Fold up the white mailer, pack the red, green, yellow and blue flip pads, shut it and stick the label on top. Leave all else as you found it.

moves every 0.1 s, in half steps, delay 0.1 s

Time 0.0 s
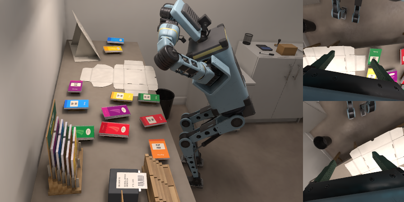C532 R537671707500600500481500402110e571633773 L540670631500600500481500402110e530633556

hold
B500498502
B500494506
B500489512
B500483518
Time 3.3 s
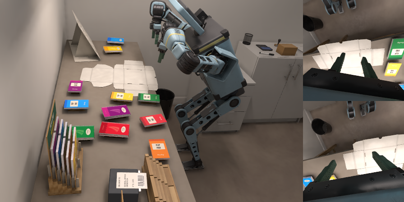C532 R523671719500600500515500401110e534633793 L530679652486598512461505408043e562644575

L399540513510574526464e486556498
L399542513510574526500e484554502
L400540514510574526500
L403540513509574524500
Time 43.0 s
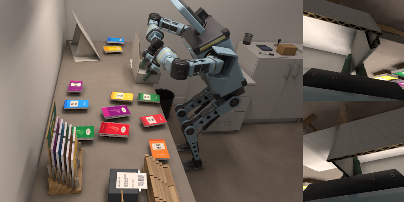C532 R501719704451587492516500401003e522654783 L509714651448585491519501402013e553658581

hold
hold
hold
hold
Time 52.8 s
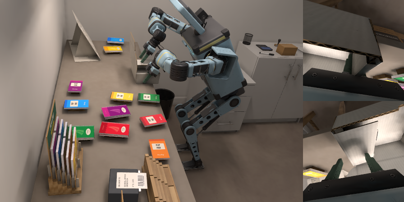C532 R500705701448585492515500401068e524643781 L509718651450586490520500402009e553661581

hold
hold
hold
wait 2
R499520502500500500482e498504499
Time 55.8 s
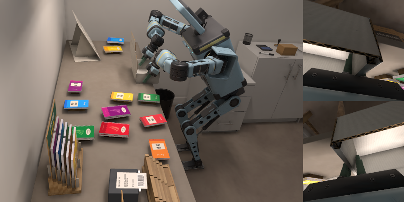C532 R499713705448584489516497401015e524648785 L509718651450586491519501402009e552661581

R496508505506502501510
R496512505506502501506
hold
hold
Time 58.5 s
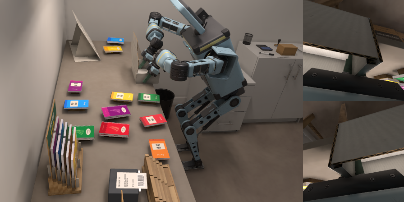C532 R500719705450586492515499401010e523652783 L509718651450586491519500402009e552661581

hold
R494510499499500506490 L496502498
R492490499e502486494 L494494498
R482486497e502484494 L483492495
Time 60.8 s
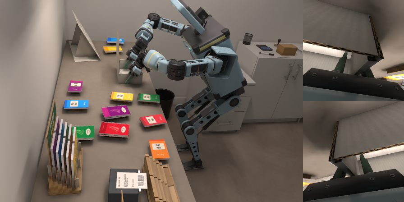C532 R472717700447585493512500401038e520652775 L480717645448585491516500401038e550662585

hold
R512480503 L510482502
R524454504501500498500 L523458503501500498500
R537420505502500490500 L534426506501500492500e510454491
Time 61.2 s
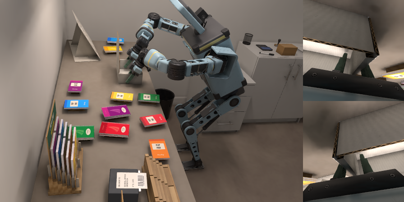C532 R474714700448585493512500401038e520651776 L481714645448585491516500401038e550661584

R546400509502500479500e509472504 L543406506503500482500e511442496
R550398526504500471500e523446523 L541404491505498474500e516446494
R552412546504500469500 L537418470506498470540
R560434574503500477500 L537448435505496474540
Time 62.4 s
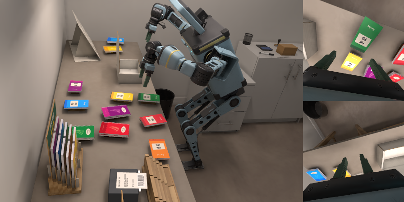C532 R512680745477597496512499401038e549644818 L508691594482598497524501403102e583653557

R505500509501500498500 L539502379503494488500
L541502380502494490500
L541502380502494490500
L541502380501492487500
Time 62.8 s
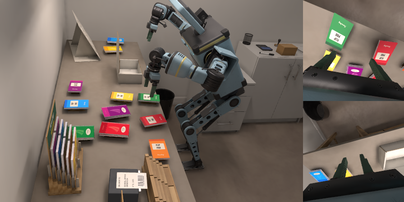C532 R513680746478597496512499401038e550644819 L515691572489599498528501404102e592656553

L541502380501492487500
L539506388502494490500e525504493
L536512400501496492500e519498495
L524518430501496494500
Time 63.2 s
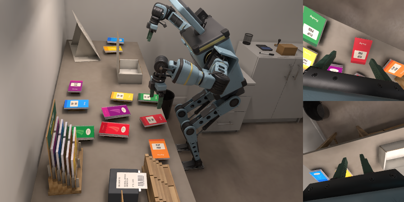C532 R513680746478597496512499401038e550644819 L523692547497600500533501405102e599658550

L513520460
L504514485
L502504496498500499500
hold
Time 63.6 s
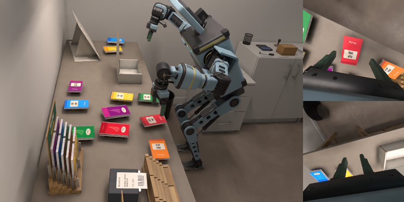C532 R513680746478597496512499401038e550644819 L526696539499600501534501406102e601658550

hold
L493516501
L488532503500498500500
L483552504500496500500
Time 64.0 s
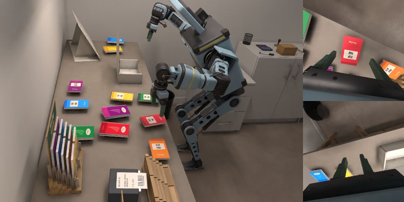C532 R513680746478597496512499401038e550644819 L525698539500600500534500406102e601659550

L481562505500496500500
L486564503500496500500
L491554501
L498538499
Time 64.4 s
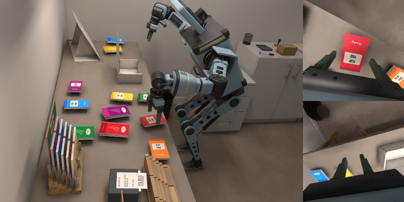C532 R513680746478597496512499401038e550644819 L521712540500600500537500407102e598663550

L500526500
hold
L500504500
hold
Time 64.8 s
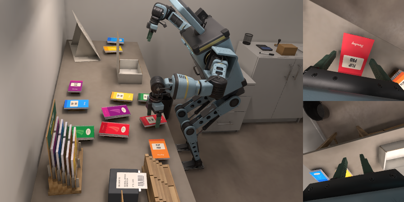C532 R513680746478597496512499401038e550644819 L521715540500600500537500407102e598664550

L500500500500500500466
hold
hold
hold
hold
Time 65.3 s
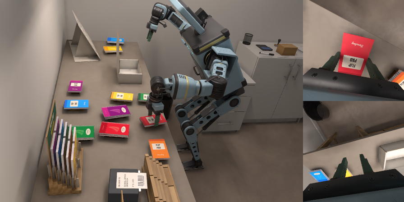C532 R513680746478597496512499401038e550644819 L521715540500600500537500407075e598664550

hold
hold
L500500500500500500490
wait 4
L500484500
L500462500
L499432502
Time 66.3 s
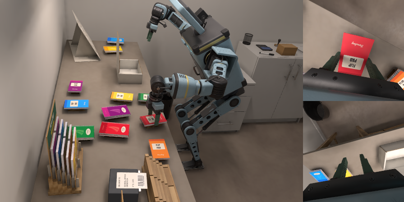C532 R513680746478597496512499401038e550644819 L521713540500600500537500407075e598663550

Re500500500 L498412506500498500500e491470505
L492414525500492500500
L487428551500486500500
L478458586500476500500
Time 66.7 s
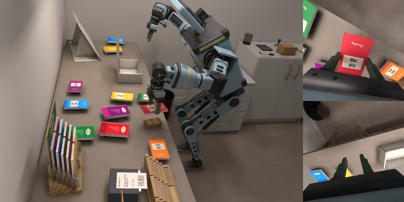C532 R513680746478597496512499401038e550644819 L520696544500600500540500409075e597658551

L472484612500468500500
L468498626500464500500e459488515
L467500627500462500500e457484519
L466500629502462501500e449484524
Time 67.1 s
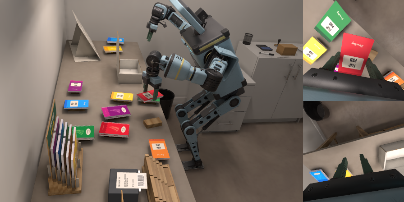C532 R513680746478597496512499401038e550644819 L515692567500600499561499421075e590656553

L467500627502464501500e442486529
L467500627502464501500e437484536
L469500628502462501500
L469498628500462500500
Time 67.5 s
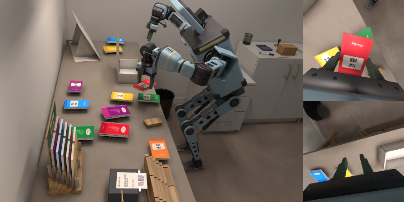C532 R513680746478597496512499401038e550644819 L508693595500600500580500440075e578652560

L467498627500462500500
L467500627502462501500e429482565
L467500627502462501500e432482571
L467498627499462502500e436480579
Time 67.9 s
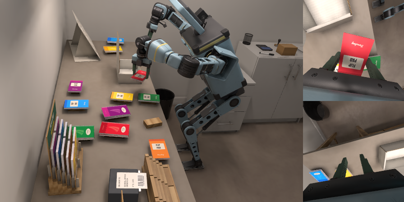C532 R513680746478597496512499401038e550644819 L502692623501600500594499465075e563649572

L467500627499464502500
L467498627501464503500
L468502626502464501500
L469500622502464501500e456490603
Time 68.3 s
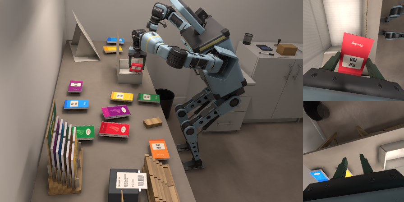C532 R513680746478597496512499401038e550644819 L495692651500600500600500492075e549646591

L472500616499466502500e462490608
L477502588499474502500e474496587
L486506559502482501500e484502556
L493504525
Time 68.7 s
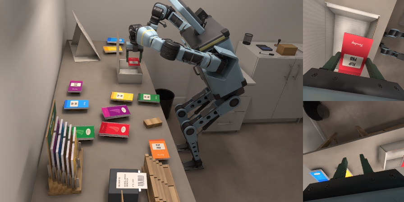C532 R513680746478597496512499401038e550644819 L490693674501600500599500515075e540645615

L498500506
hold
hold
L490510498
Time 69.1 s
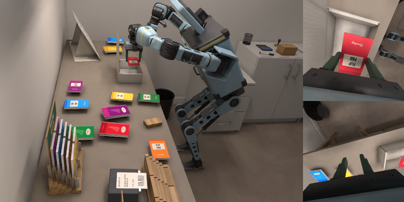C532 R513680746478597496512499401038e550644819 L489693675500600501599500516075e540645616

L480522496
L478542495
L480560496499502502500
L486574496
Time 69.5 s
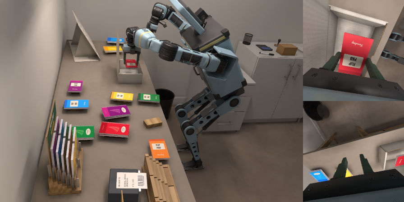C532 R513680746478597496512499401038e550644819 L485702674500600500599500515075e538650617

L494578498
L500572500e494530499
L500558500
L500538500
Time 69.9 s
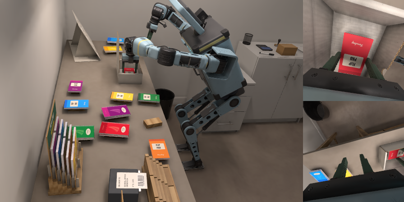C532 R513681746478597496512499401038e550645819 L484717674500600500599500515075e537658617

L501524498500500500513
L502512501
hold
L500500500
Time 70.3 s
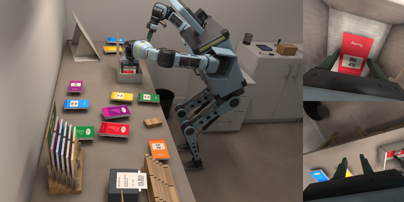C532 R513680746478597496512499401038e550644819 L484720674500600500599500515088e537659617

hold
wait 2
L500482500
L500458500
L500430500
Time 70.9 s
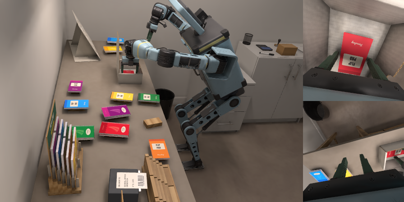C532 R513680746478597496512499401038e550644819 L484716674500600500599500515088e537657617

L505410498
L521402492500502500500e513444484
L537410479500508500514e520444463
L548436449500526500500e527460433
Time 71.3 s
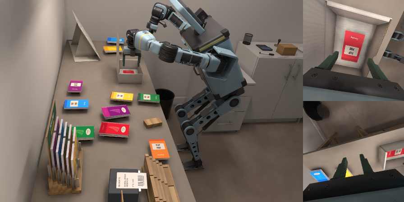C532 R513680746478597496512499401038e550644819 L487699672499600500599501514088e539650615

L553466418499546497500
L552484394499564497500
L550496382499574497500
L548502377501576498500
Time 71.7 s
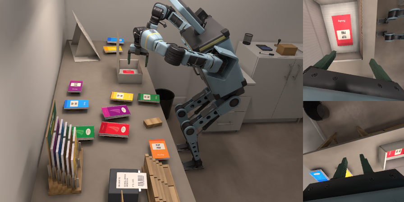C532 R513680746478597496512499401038e550644819 L499691650499600500595501470102e549646591

L548502377501578498500e568514398
L548502377499578497500
L548500379499576497500
L548502379499576497500
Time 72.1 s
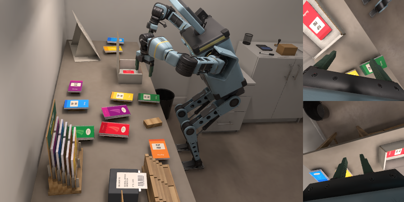C532 R513680746478597496512499401038e550644819 L508692627500600500569500427102e560649575

L548502379500576500500
L545506384500574500500e584516442
L540512397499566497500
L528518429499546497500
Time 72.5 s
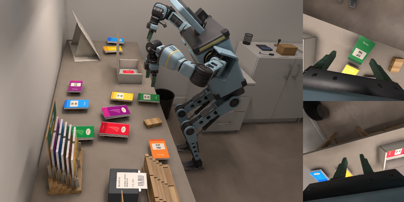C532 R513680746478597496512499401038e550644819 L518692602499600500521501402102e578654559

L516520459500528500500
L505514483
hold
L500502500498500499500
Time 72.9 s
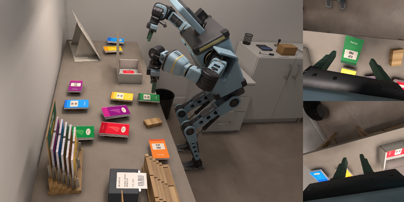C532 R513680746478597496512499401038e550644819 L521696594500600501503501400102e586657555

L500500500
L500502500
L495514502
L489532504500502500500
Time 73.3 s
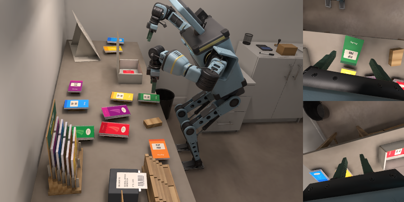C532 R513680746478597496512499401038e550644819 L520697594500600500503500400102e586657555

L482552506500504500500
L480566507
L487566505500502500500
L495556502500502500500
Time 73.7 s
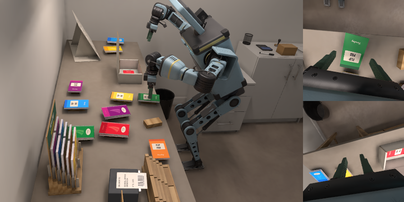C532 R513680746478597496512499401038e550644819 L517710595500600500501500400102e583662556

L500540500
L500526500e500502500
L500514500
hold
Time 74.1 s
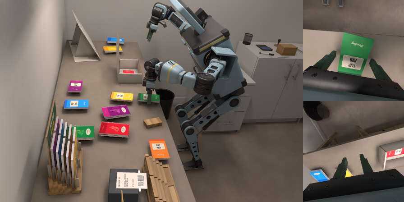C532 R513680746478597496512499401038e550644819 L516716595500600500500500400102e583663556

hold
L500498500500500500466
hold
hold
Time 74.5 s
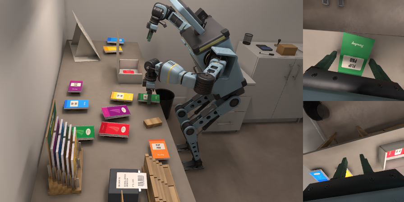C532 R513680746478597496512499401038e550644819 L517716595500600500500500400091e583663556

hold
hold
hold
hold
L500500500500500500490
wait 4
L500484500
L500462500
